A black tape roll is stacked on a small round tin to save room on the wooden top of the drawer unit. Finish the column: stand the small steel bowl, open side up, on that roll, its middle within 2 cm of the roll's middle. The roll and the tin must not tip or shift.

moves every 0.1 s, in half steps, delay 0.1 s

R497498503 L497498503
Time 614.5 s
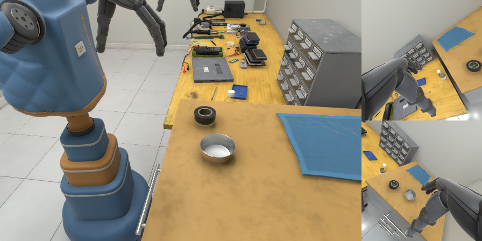C537 R474539363500600500600500504096t517487622i529606624m506607625r482607621e383519332 L496539456500600500400500496096t517513622i529394623m506393625r482393621e453509530

R503500503
R511506502
R524516501
R541530501
R556542502
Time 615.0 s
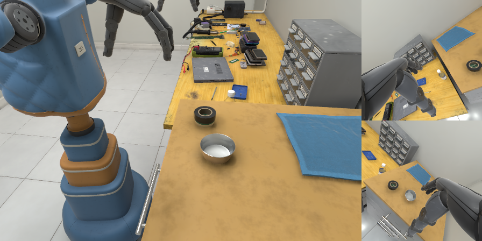C537 R478542363500600500600500504096t517487622i529606623m506607625r482607621e385517332 L496539456500600500400500496096t517513622i529394623m506393625r482393621e453509530

R567554502
R569564501
R569568501
R567570502
R565572502
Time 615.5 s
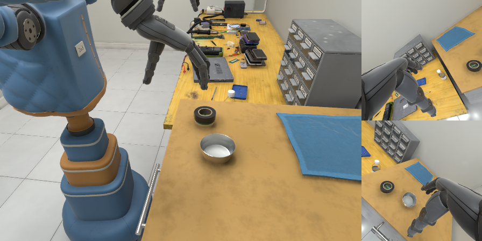C537 R497559363499600500600501504096t517487622i529606623m506607625r482607621e397510336 L496539456500600500400500496096t517513622i529394623m506393625r482393621e453509530

R563576501
R560576500
R556578500
R554580500
R546576501
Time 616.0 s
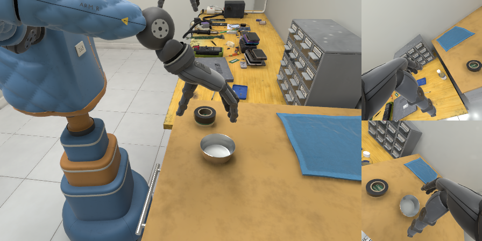C537 R514581362499600500600501504096t517487622i529606623m506607625r482607621e416510342 L496539456500600500400500496096t517513622i529394623m506393625r482393621e453509530

R535566501
R524548501
R513530501
R503514503
R499504503499500498500
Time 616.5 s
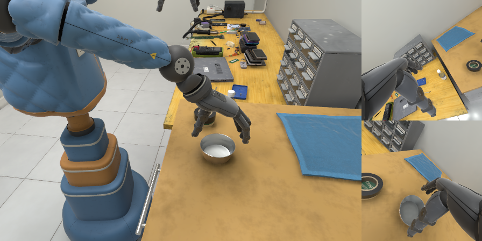C537 R522596362499600500600501504096t517487622i529606623m506607625r482607621e428515347 L496539456500600500400500496096t517513622i529394623m506393625r482393621e453509530

hold
hold
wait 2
R495494504
R493492505
hold
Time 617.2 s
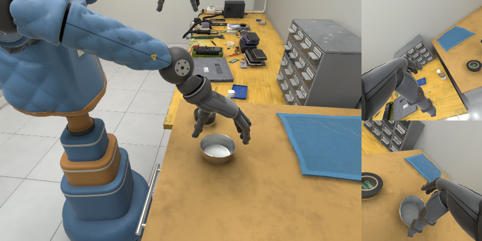C537 R522596363500600500600500504096t517487622i529606623m506607625r482607621e428515347 L496539456500600500400500496096t517513622i529394623m506393625r482393621e453509530

hold
hold
R497508503
R496522501
R496536501
R497540503
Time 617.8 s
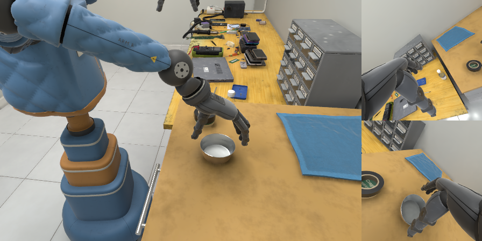C537 R522598363500600500600500504096t517487622i529606623m506607625r482607621e429516348 L496539456500600500400500496096t517513622i529394623m506393625r482393621e453509530

R497534503
R496522501t500502501i500498501m500497500r500497500
R496510501t500504501i500496501m500495500r500495500
R496504501m500495500
Rt500504501i499495501m500495500r500495500
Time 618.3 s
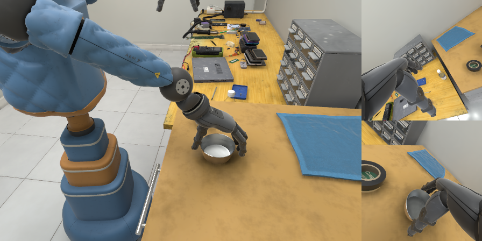C537 R522607362500600500600500504096t517489623i529604624m506604625r482604621e432519349 L496539456500600500400500496096t517513622i529394623m506393625r482393621e453509530

Rt500508501i499494500m500495500r500495500
Rm500495500r500495500
Rt500501500i500501500m500495500r500495500
Rm500495500r500495500
R497496503t500505501i500495501m500499500r500495500
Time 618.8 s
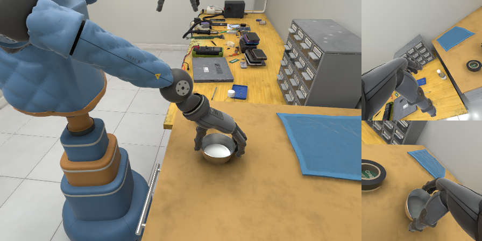C537 R522607362500600500600500504087t517495623i528599624m506598624r483597621e432519349 L496539456500600500400500496096t517513622i529394623m506393625r482393621e453509530

Rt500513502i499491501
Rt500518502i499490501m500499500
Rm500497500
Rm500495500
Ri499491501
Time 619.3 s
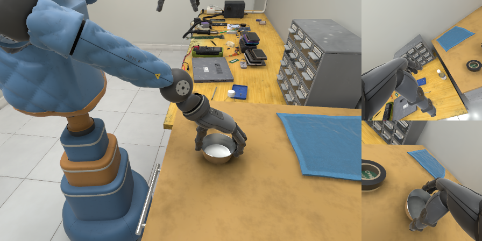C537 R522607362500600500600500504084t516497624i528598625m506598624r483592621e432519349 L496539456500600500400500496096t517513622i529394623m506393625r482393621e453509530

Rt502513501
R497494503
R497486503
R496476506500498500500
R495458510500494500500
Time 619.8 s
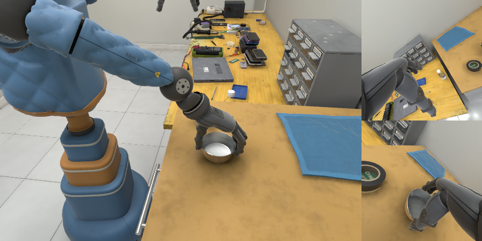C537 R522606363500600500600500504083t517497623i528597624m506597624r483592621e431518349 L496539456500600500400500496096t517513622i529394623m506393625r482393621e453509530

R494442522500492500500
R491434542500492500500
R488438563500492500500
R486450580498492501500
R484466592498492501500
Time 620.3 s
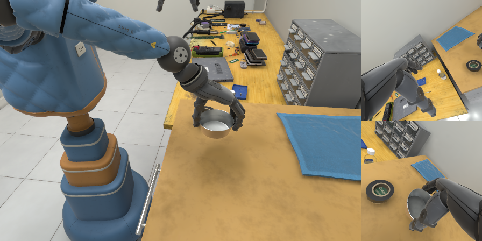C537 R520591373500600500599500511083t517497623i528597624m506597624r483592621e428513348 L496539456500600500400500496096t517513622i529394623m506393625r482393621e453509530

R484482596500492500500e522462539
R483492593502492499500e524478534
R484504581500492500500e523498521
R488514563500492500500
R492518540
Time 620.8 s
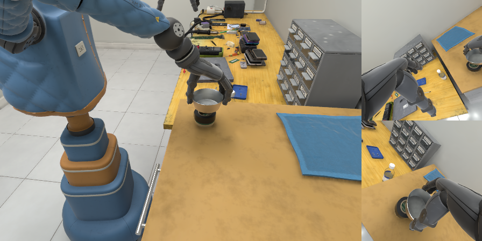C537 R517589396500600499598500518083t517497623i528597624m506597624r483592621e432505356 L496539456500600500400500496096t517513622i529394623m506393625r482393621e453509530

R495516519503496501500
R495510508
hold
hold
hold
R499502503
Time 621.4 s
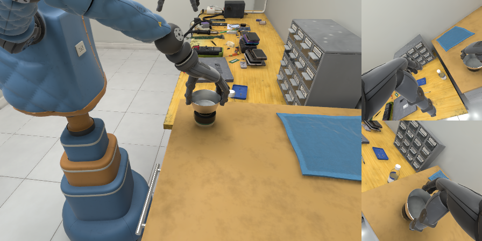C537 R516593400499600501598500521083t517497623i528597624m506597624r483592621e435506358 L496539456500600500400500496096t517513622i529394623m506393625r482393621e453509530

R501510502497500499500
R499514503
R498514501
R498510501
R498506501
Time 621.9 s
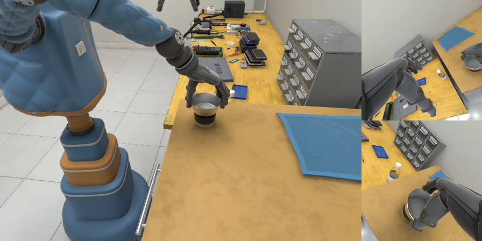C537 R516596400500600499598500521083t517497623i528597624m506597624r483592621e436507358 L496539456500600500400500496096t517513622i529394623m506393625r482393621e453509530

hold
hold
hold
R497498503t501506501i500496501m500498500
Rt500499500i500499500m500499500
Ri500501500m500501500r500501500
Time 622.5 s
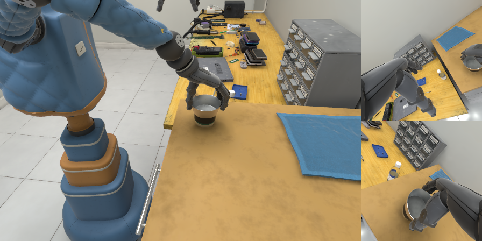C537 R516597399500600500598500521084t517497623i528598624m506597624r483592621e437508359 L496539456500600500400500496096t517513622i529394623m506393625r482393621e453509530

Rt500499500i500502500m500502500r500502500
Rt500499500i500502500m500503500r500503500
Rt500498500i500502500m500503500r500504500
Rt500492499i500503500m500508500r499511500
Ri500505500r499509500
Rt501495499r499508500
